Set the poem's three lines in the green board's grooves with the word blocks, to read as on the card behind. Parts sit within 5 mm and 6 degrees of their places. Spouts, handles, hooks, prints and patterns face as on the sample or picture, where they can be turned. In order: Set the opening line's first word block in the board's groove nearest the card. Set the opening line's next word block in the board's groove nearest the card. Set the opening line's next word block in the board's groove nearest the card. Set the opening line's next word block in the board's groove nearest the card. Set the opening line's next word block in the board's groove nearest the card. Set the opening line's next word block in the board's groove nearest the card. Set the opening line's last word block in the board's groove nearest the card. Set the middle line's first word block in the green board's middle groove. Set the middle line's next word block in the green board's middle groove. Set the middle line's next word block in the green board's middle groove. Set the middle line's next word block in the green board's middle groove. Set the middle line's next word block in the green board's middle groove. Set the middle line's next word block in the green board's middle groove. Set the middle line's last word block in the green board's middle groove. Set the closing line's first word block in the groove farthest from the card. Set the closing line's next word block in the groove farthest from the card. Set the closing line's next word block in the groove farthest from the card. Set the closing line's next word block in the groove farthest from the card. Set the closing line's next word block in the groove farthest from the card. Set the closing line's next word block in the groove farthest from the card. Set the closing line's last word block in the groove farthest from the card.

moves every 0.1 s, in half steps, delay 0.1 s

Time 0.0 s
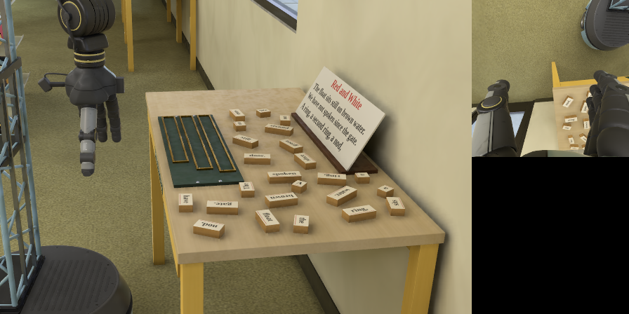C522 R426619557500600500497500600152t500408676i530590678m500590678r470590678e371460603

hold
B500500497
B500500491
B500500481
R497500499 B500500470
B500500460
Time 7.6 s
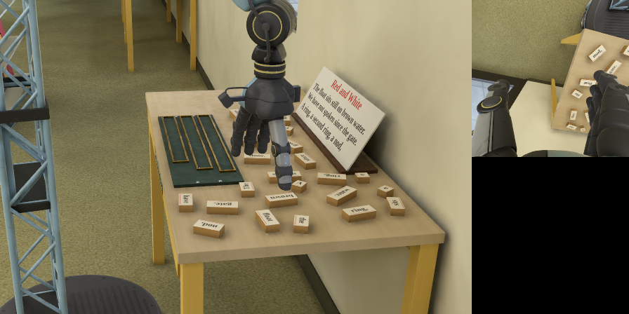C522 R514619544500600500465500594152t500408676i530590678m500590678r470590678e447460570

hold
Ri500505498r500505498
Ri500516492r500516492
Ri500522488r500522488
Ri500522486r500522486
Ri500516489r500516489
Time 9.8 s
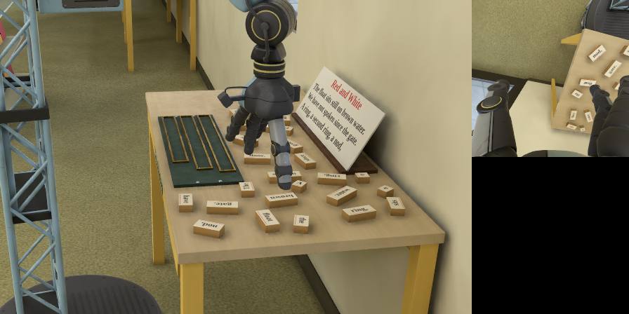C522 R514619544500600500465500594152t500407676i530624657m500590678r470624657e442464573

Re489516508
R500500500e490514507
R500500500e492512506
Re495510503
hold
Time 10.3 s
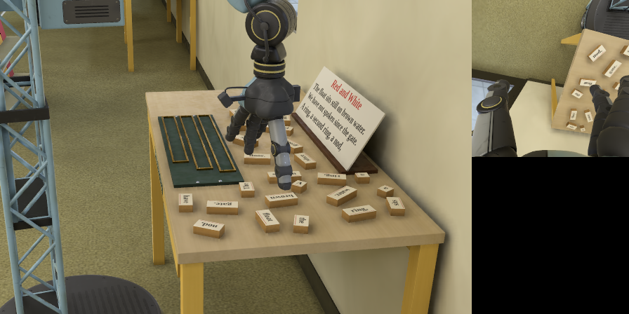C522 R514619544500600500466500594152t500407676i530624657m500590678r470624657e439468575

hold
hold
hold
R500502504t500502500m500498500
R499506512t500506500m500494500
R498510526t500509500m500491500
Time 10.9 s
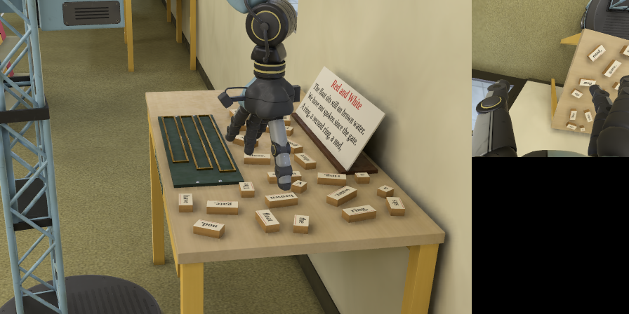C522 R514620545500600500466500594152t500410676i530624657m500587679r470624657e439468575

R497516540t500510500m500490500
R495522559500496500500t500510499m500490499
R495528571500494500500t500509499m500490499
R494532578500492500500t500507500m500490500
R496534582500490500500t500506500m500490500
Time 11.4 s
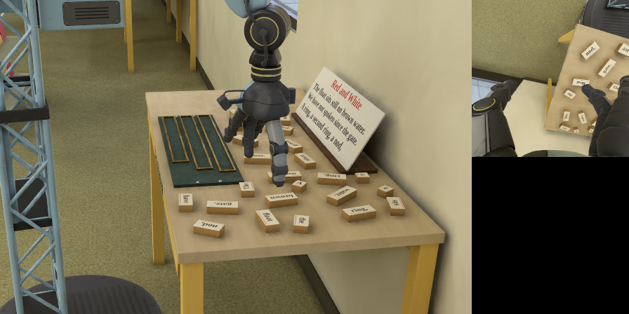C522 R513626560500600500462500593123t500424676i530624657m500570678r470624657e444465580

R494536582501488502500t500507500m500490500
R494536582501486502500t500507500m500489500
R494536582501482502500t500508500m500489500
R493536581500480500500t500508499m500489500
R493538581502478499500t500509500m500489500
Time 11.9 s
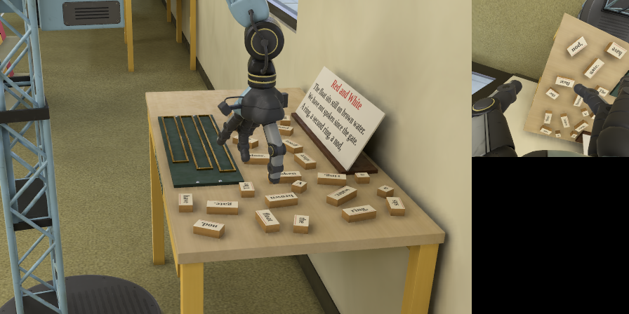C522 R512635581500600500450500586097t500434676i530624657m500554678r470624657e455465587

R494538582503476501500t500509500m500488500
R496538582501472502500t500509500m500488500
R496538582501470502500t500509500m500488500
R496540582501468502500t500509500m500495500
R493540581501466502500t500509500m500495500
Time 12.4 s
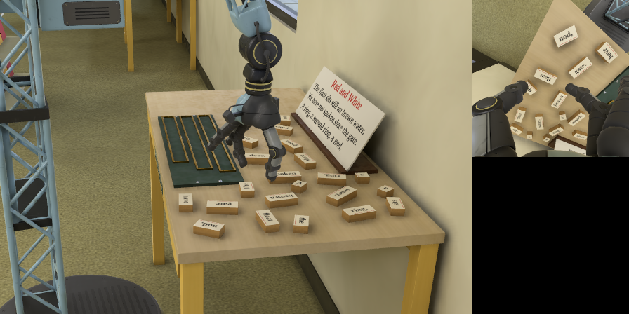C522 R511644600499600501432499573070t500445676i530624657m500539678r470624657e465468594

R495542580500462500500t500510500m500496500e556522545
R494542582502460499500t500511500e559526550
R493542581503458501500t500512500
R496542582501456502500t500506499i500498502m500489498r500498502
R494544582499454503500t500501500i500501500m500499500r500501500
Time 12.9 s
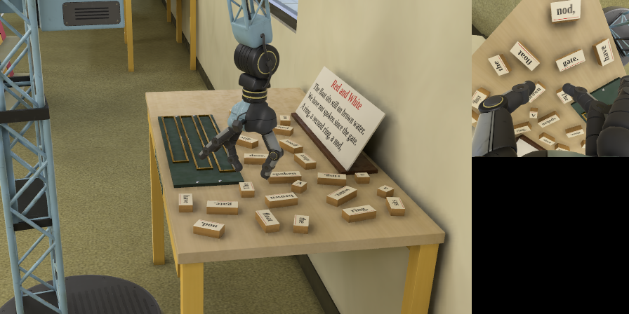C522 R509656622498600501409497542048t500461676i530624657m500532678r470624657e484475609

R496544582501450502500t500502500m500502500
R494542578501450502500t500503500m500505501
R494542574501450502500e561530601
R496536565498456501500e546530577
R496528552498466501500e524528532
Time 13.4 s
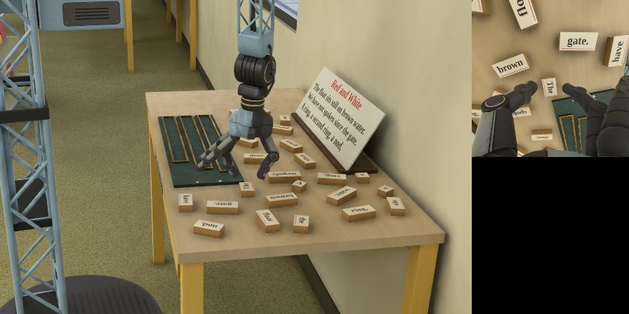C522 R508667642496600500400496500047t500463676i530624658m500534678r470624658e500483632

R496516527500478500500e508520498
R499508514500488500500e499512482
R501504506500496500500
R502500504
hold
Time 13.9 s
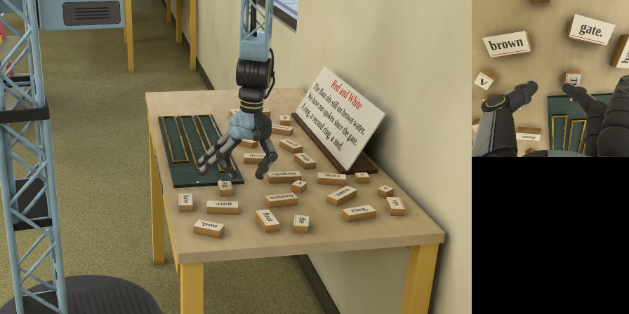C522 R508669646496600499401496489047t500463676i530624658m500534678r470624658e501486631

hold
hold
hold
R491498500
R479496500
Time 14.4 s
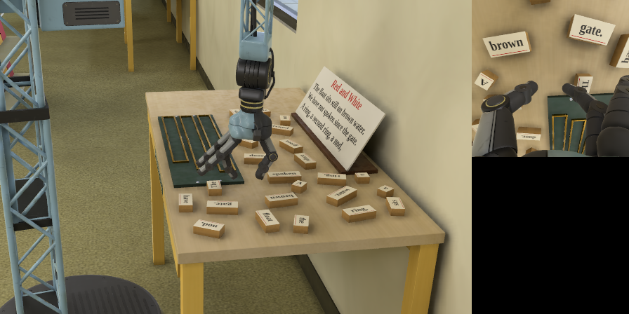C522 R507669646496600499401496489047t500463676i530624658m500534678r470624658e500486631

R455494501500498500500
R436494503500496500500
R422498503
R418502503502496499500
R435504505
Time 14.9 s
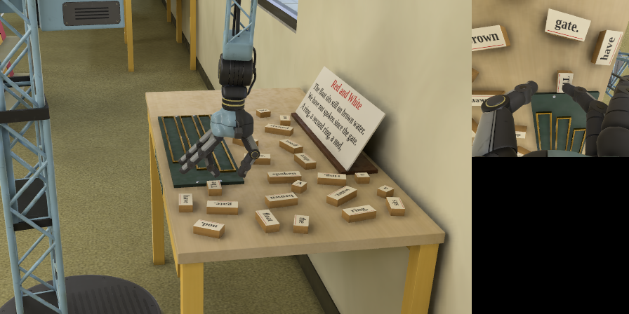C522 R494668646496600499401496487047t500463676i530624658m500534678r470624658e495487618

R459504504
R483502502
hold
R499500498
hold
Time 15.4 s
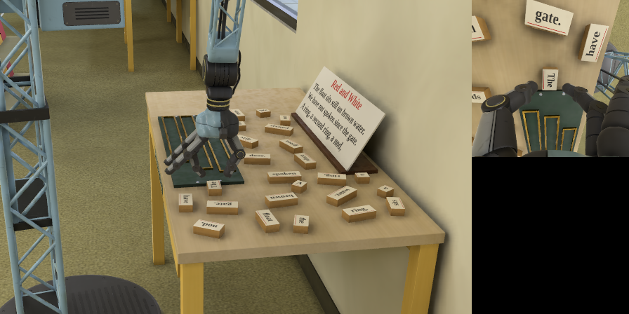C522 R486669647496600500401496486047t500463676i530624658m500534678r470624658e490491607

hold
R500508500
R498520501
R498532501498500501500
R500540500e510544493
R499538503e507544492
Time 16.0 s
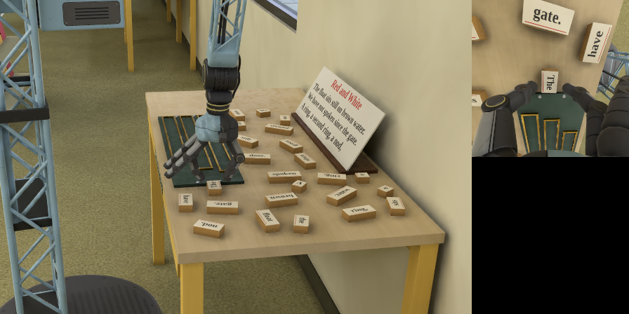C522 R486673647496600499401496486047t500463676i530624658m500534678r470624658e491495606

R500528500500498500500e502534492
R500514500e502516495
R500504500500500500500
hold
hold
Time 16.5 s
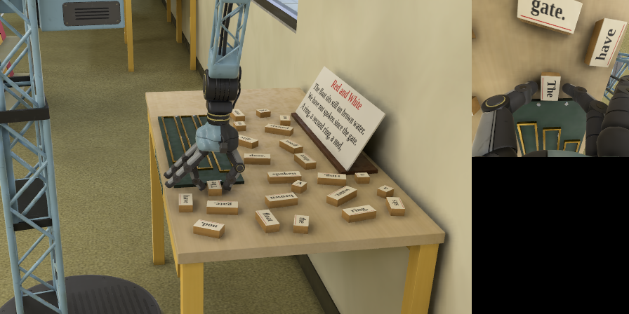C522 R486679647495600499401495485047t500463676i530624658m500534678r470624658e492502605

Rm500499500
Rt500504500m500496500
Rt500505500m500495500
Rt500505500m500495500
Rt500505500m500495500
Rt500505500m500495500
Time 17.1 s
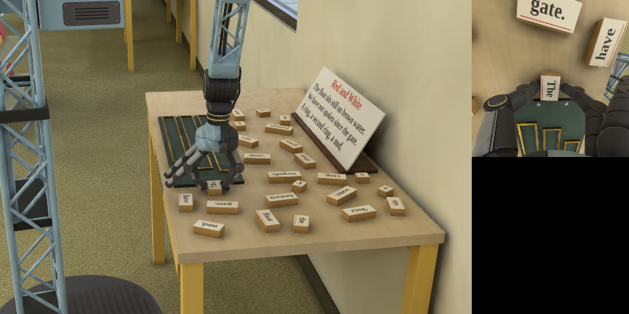C522 R486679647495600499401495485038t500468676i530624658m500529678r470624658e492502605

Rt500505500m500495500
Rt500501500m500498500
Rt500504499i500499501m500493498r500499501
Rt500507498i500495504m500488496r500495504
Rt500508497i500491508m500486495r500491508
R500496500t500510497m500486495
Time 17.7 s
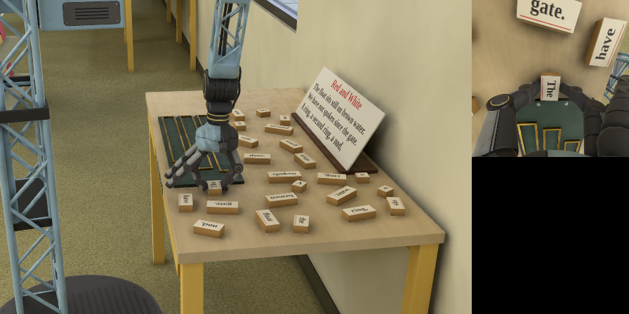C522 R486679647495600499401495485031t500471676i530619662m500525678r470619662e492502605

R500490500i500492506m500486496r500492506
R499480503i500492506r500492506
R498472508i500492505r500492505
R497468524
R497470545500502500500
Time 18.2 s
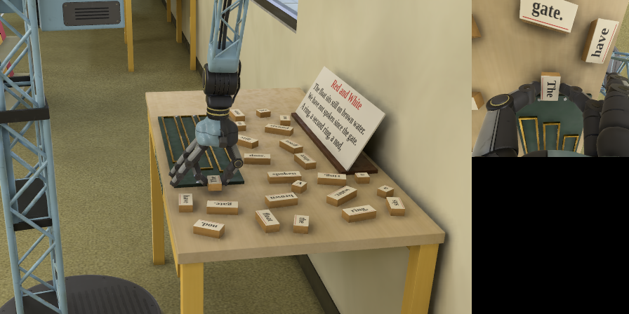C522 R485674648496600499401495485031t500471676i530608670m500525678r470608670e492498606

R496476568500504500500i500494503r500494503
R493486585500508500500i500493504r500493504e521512527
R491494593500512500500e525530530
R489496599501516502500i500495503r500495503e525536525
R490496600501520502500
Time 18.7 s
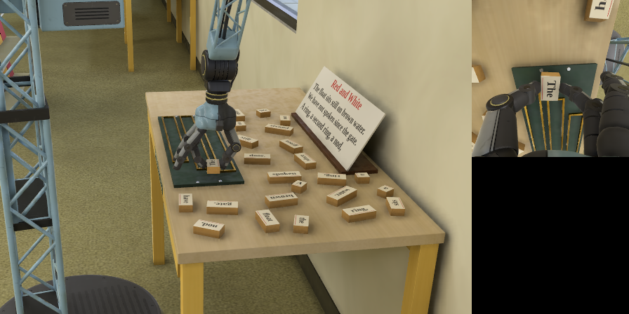C522 R484670670495600499400495494031t500471676i530600675m500525678r470600675e497500614

R492496600500524500500
R489496599500528500500
R490496600502532499500e522552524
R490496600502538499500e519562524
R491498598500542500500e521560527
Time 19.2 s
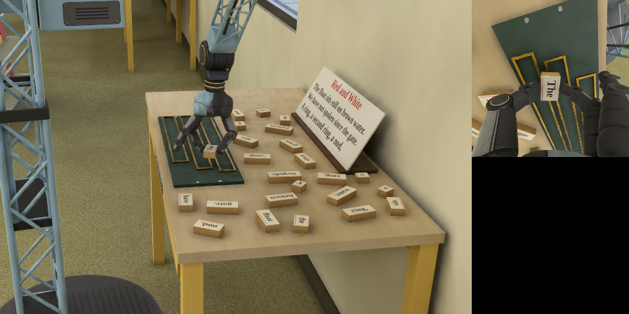C522 R481669696495600501402495521031t500471676i530598676m500525678r470598676e504513622

R492496600500546500500e521562530
R490496600502548499500e519564531
R490496600502554499500e517570536
R491498598502558499500
R492498600500564500500e515574540
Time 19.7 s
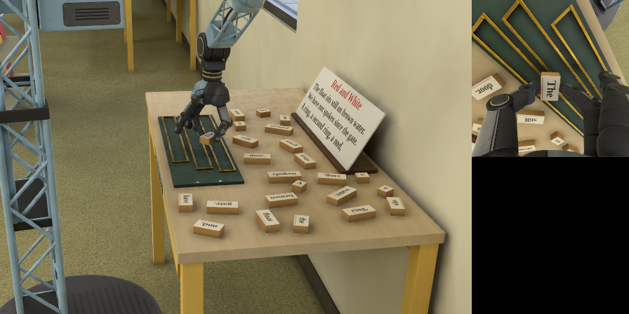C522 R479668721496600503421495562031t500471676i530598676m500525678r470598676e509529631

R491498598500566500500e510582544
R489498599500572500500e508584545
R489500599502576499500e505584552
R489498599502578499500e502582555
R490498596502580499500e498582560
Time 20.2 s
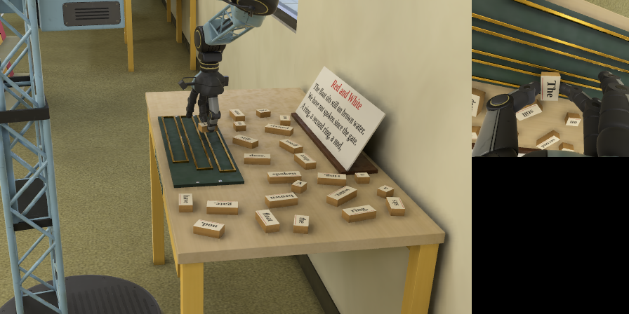C522 R477668747498600504474496597031t500471676i530598676m500525678r470598676e511550644

R491500593502584499500e494584565
R493502592502586499500e491582564
R490502587502584499500e488578566
R491500577500576500500e488564563
R494500569500572500500e499522571
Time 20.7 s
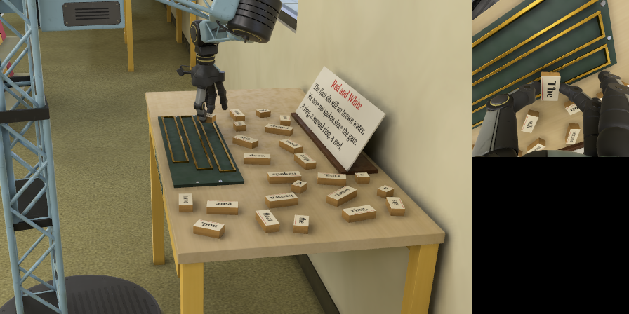C522 R475668767501600504540496591031t500471676i530598676m500525678r470598676e510566657

R495500566501570497500e502510572
R493500567501570497500e502502576
R490502566502572499500e498504573
R495500562502572499500e494512565
R494500557500568500500e495506562
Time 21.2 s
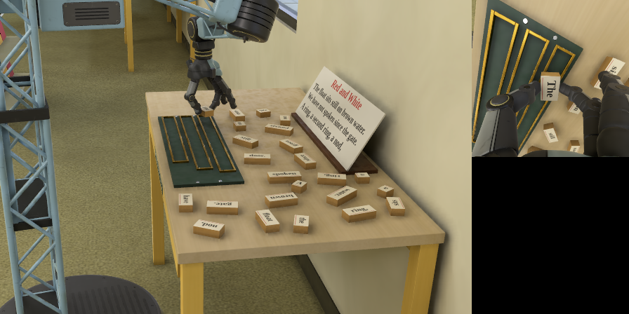C522 R474668786504600502590496544031t500471676i530598676m500525678r470598676e509571679

R496500543500554500500e500488555
R497498529502532499500e501484536
R498500513502514499500
hold
hold
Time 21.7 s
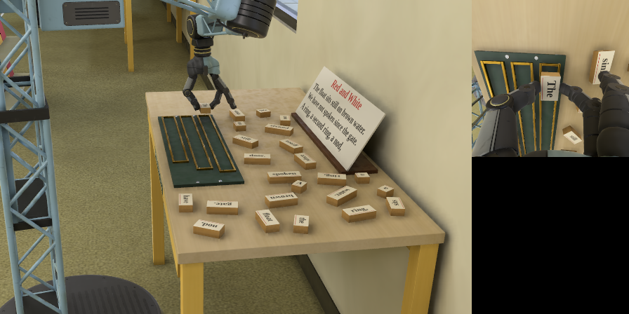C522 R473668793505600501598495518031t500471676i530598676m500525678r470598676e509570688

R500508500503498501500
R500518500
R500526500
R501526502
R501522502
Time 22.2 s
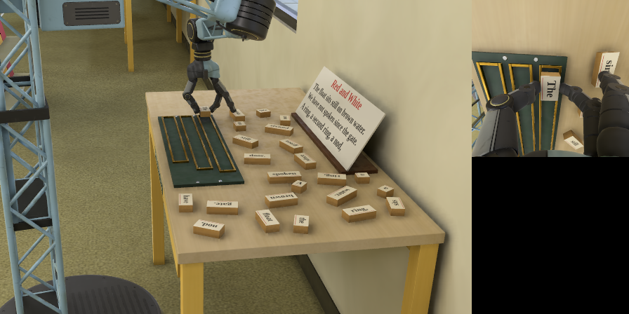C522 R473673793504600502598496519031t500471676i530598676m500525678r470598676e508572687

R501518502e496514500
R499512503
R497510504
R497506504
R498508501
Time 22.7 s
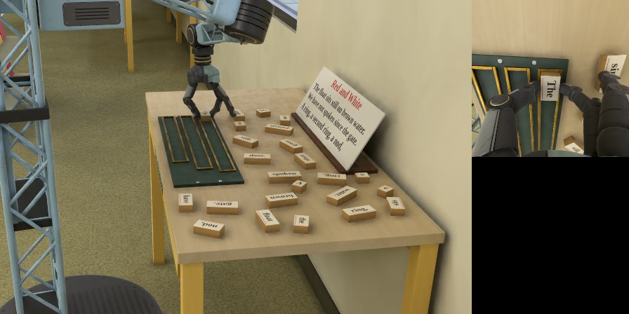C522 R473676794504600502598496519031t500471676i530598676m500525678r470598676e507574688

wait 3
R500502500t500505499m500493498
Rt500499500m500499500
Rm500501500
Rt500499500
Rt500499500m500501500
Rt500499500m500501500
Rt500497500m500502500
Rt500497500
hold
Rt500498500
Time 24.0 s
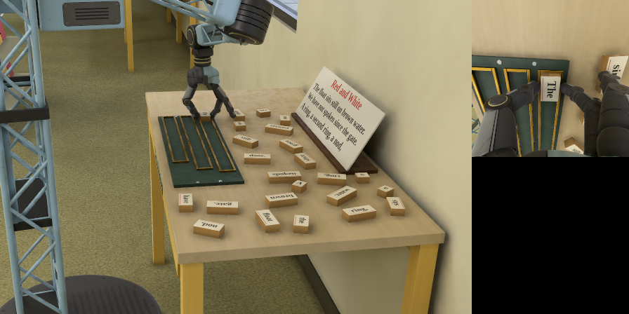C522 R473677794504600502598496519039t500467676i530598676m500529678r470598676e507574688

R500496500
R500492500
R501482497t500499500i500503498m500501500r500503498
R501474497t500501500i500514491r500514491
R502470487i500520487r500520487e507488483
R507470471e509486466
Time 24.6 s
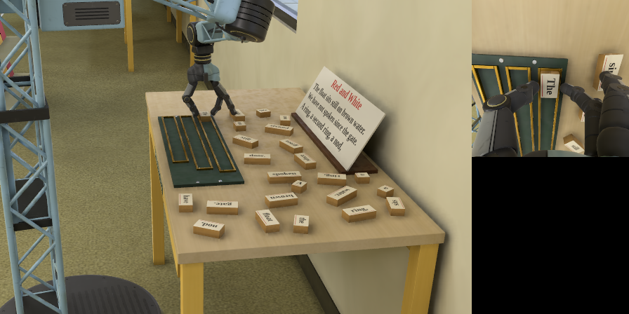C522 R473673793504600502598495519040t500466676i530605671m500530678r470605671e508572687

R515474440i500513490r500513490e512482437
R523480408500498500500i500509493r500509493e512478408
R527490381e508476380
R533494362i500503497r500503497e502470360
R535494354498498501500e493468352
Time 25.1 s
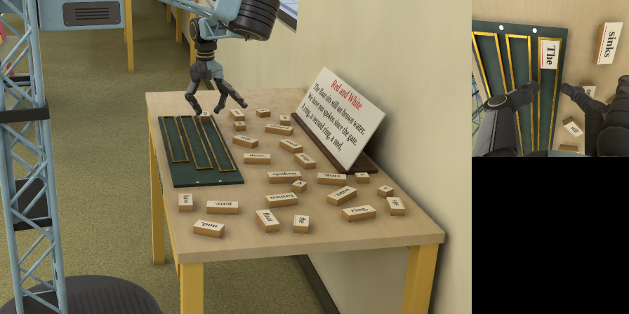C522 R478668772505600502598495520040t500467676i530624658m500530678r470624658e510566662

R536494351r500501499e485462349
R536496351498498501500i500501499e476454354
R537498353498498501500e468450356
R538496350498498501500e457446357
R538496350498498501500e449444362
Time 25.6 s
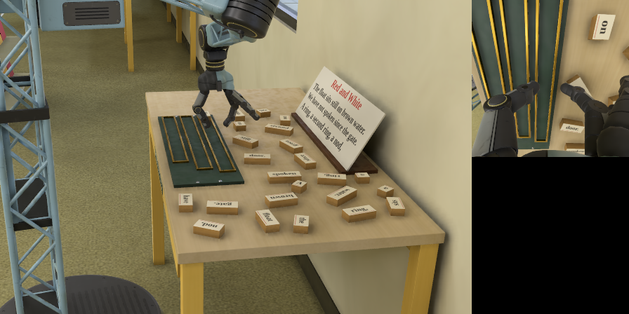C522 R487667735504600502597495522040t500467676i530625657m500530678r470625657e503555623

R536498351498498501500e442440370
R534500352498498501500e436440380
R537500353498498501500e430438386
R537500353e426436396
R537500353500498500500e422436406
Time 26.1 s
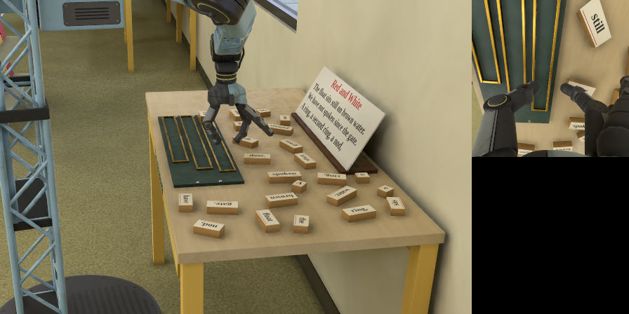C522 R496666696504600502597496524040t500467676i530625657m500530678r470625657e486539592

R535500354499496498500e423434416
R534502352e426436429
R536502351498498501500e428438437
R536502351e430444446
R536506351500498500500e432456453
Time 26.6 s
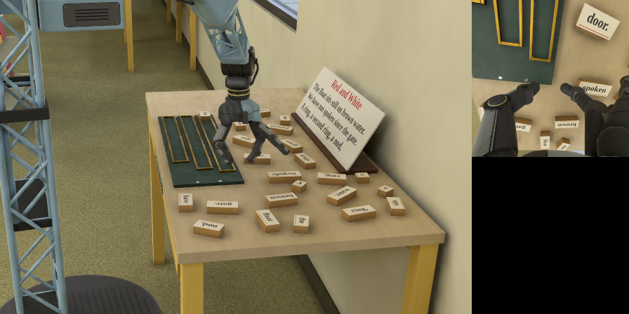C522 R505666659504600502596496526040t500467676i530625657m500530678r470625657e466523573

R537508353e434462458
R537504353497498499500e444468467
R535506354497498499500e452476474
R534506357e455482476
R531506372500498500500e462492480
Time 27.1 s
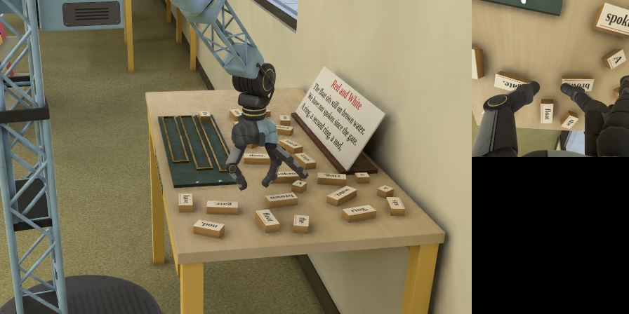C522 R514668621504600502596496528040t500467676i530625657m500530678r470625657e452516565

R526504395e468500483
R519504429e477506487
R511502460
R503500485
R500500496
